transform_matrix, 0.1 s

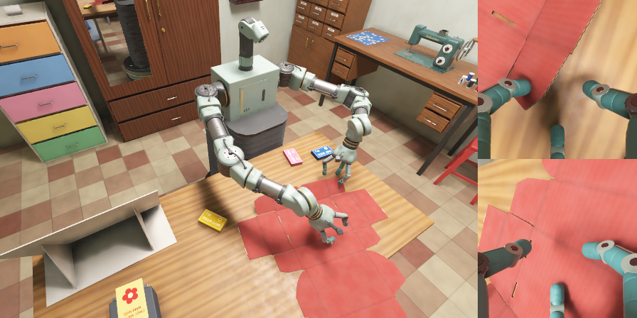R 726 -55 30, 31 57 -76, -34 -68 -65, 64, tips 0 -41 146, 33 22 146, -35 20 146. L 546 134 36, 8 -30 -95, -72 -68 15, 67, tips 0 41 146, 37 -21 147, -36 -21 147. Base. Camera 942 -610 876, -59 37 -71, 53 85 1
right matrix: 0.887 -0.338 0.314 0.726 -0.461 -0.676 0.575 -0.055 0.018 -0.654 -0.756 0.030; gripper: 0.064; thumb: 0.000 -0.041 0.146; index: 0.033 0.022 0.146; middle: -0.035 0.020 0.146
left matrix: 0.693 -0.716 0.082 0.546 -0.668 -0.680 -0.302 0.134 0.272 0.154 -0.950 0.036; gripper: 0.067; thumb: 0.000 0.041 0.146; index: 0.037 -0.021 0.147; middle: -0.036 -0.021 0.147
base: 0.000 0.000 0.000

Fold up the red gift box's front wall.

right matrix: 0.889 -0.348 0.297 0.722 -0.458 -0.681 0.571 -0.054 0.004 -0.644 -0.765 0.009; gripper: 0.099; thumb: 0.000 -0.041 0.147; index: 0.041 0.036 0.147; middle: -0.062 0.045 0.144
left matrix: 0.693 -0.716 0.079 0.561 -0.669 -0.680 -0.301 0.125 0.269 0.155 -0.950 0.059; index: 0.036 -0.021 0.147; middle: -0.036 -0.020 0.147
